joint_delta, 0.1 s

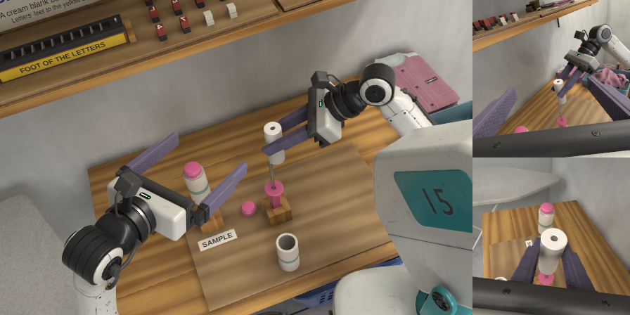R joints 76 -17 -33 70 63 -86 164, 484 246 314, 9 79 -60, 99 -11 0, 36. L joints 18 76 63 120 -65 92 9, 325 348 478, 82 -49 -29, -53 -85 -4, 128. Torso joints 311. Camera -182 209 1095, 62 11 -77, 0 -99 -14

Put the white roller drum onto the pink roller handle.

R527493479444528537478495 L500499500501500500500500
